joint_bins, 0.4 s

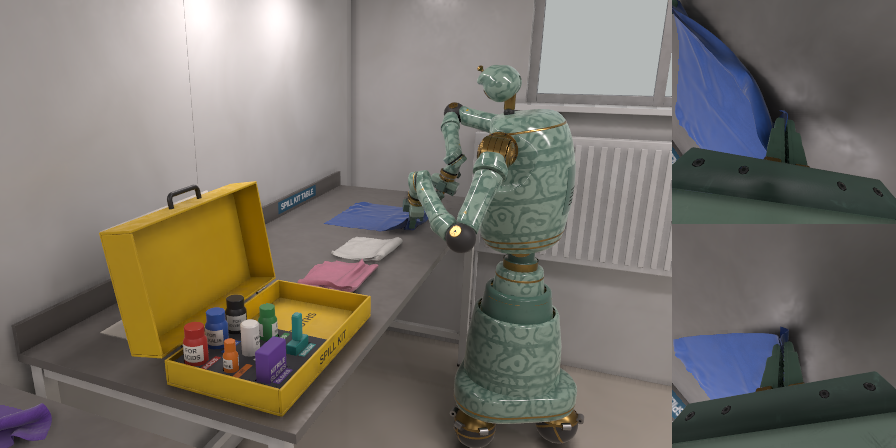R joints 113 24 -127 138 -149 82 9, 370 -112 35, 35 0 -94, -94 1 -35, 3. L joints 14 43 -18 139 90 -108 -71, 371 178 33, 25 -42 -87, -35 80 -49, 2. Torso joints 289. Base. Camera -260 2138 667, 41 -86 -30, -90 -43 -1

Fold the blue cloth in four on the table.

125 131 130 122 141 121 119 2 125 127 128 127 125 130 125 0 128 128 128 128
